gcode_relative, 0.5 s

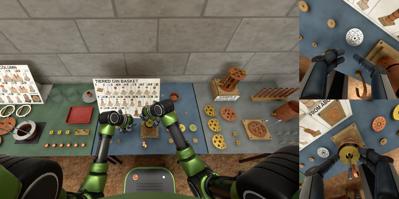R 420 1 138, -3 1 -100, -42 -91 1, 45, tips 0 -31 146, 12 30 147, -12 31 147. L 398 136 84, 0 2 -100, 43 -90 -2, 19, tips 0 18 146, 12 -18 147, -12 -18 147. Base. Head 0 58. Camera 101 0 912, 53 0 -85, 0 -100 0

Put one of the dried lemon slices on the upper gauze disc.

T1 G91 G1 X0.0 Y0.0 Z0.0 A0.0 B0.0 C0.0 S51.8
T1 M100 (thumb) 0.0 -10.9 1.3
T1 M100 (index) 0.0 9.7 1.1
T1 M100 (middle) 0.0 10.3 1.1
T2 G91 G1 X0.0 Y0.0 Z0.0 A0.0 B0.0 C0.0 S19.1
